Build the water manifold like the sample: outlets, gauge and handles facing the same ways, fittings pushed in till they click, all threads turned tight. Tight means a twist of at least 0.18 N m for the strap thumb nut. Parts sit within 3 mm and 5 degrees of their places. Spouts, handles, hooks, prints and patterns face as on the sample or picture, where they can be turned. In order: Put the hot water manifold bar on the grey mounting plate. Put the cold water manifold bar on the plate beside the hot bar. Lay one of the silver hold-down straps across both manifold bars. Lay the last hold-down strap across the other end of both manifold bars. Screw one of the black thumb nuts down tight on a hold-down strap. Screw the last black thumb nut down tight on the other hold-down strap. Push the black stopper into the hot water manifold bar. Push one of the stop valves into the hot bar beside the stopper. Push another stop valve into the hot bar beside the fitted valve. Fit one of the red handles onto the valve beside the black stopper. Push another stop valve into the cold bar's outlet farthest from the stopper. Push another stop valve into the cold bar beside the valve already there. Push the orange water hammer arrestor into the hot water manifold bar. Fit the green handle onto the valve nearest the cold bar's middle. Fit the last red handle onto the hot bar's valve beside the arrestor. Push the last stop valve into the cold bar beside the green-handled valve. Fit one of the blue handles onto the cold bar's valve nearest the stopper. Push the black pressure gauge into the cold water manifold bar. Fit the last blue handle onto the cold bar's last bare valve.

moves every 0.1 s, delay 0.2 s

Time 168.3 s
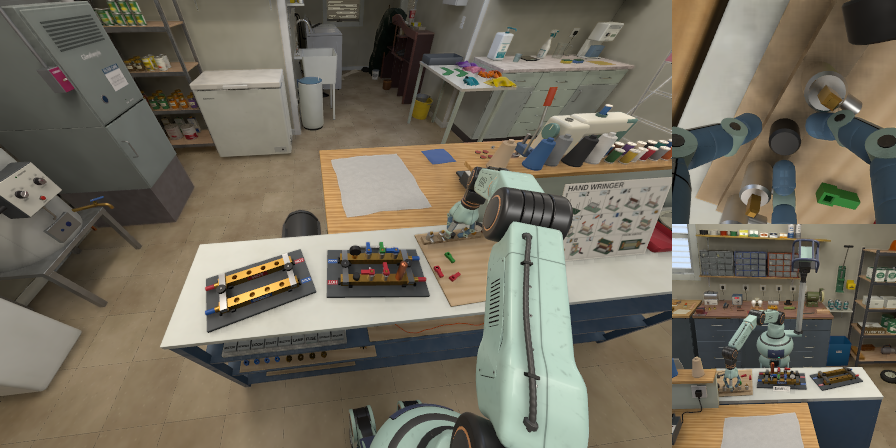C547 R616666395500600500513500401037t500474646i523513647m477513647e584571321 E494547

hold
hold
hold
R500501499
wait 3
Rt500511500i489494500m510494500
Rt500512500
Rt500512500i489494500m510494500
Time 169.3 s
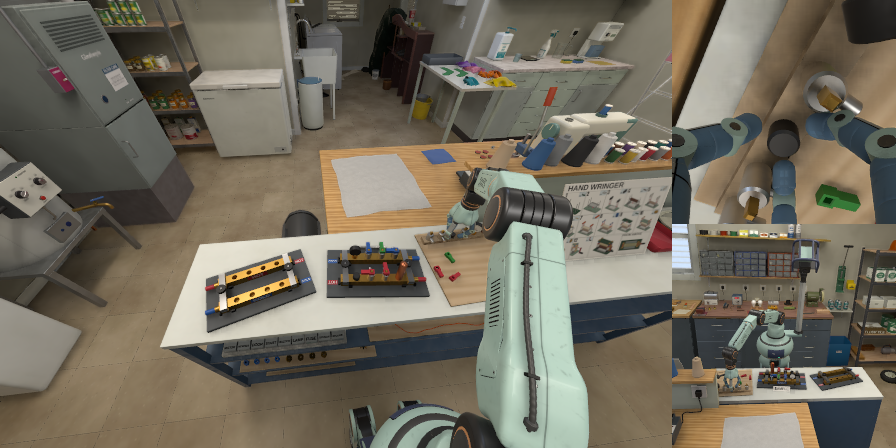C547 R616666395500600500513500401037t500474646i523513647m477513647e584571321 E494547

Rt500507496i489494494m511494494
Rt500518489i475486482m524486483
Rt500526483i467481472m532481473
R500494500t500526484m532482474
R500482500t500529480i465480468m536480468
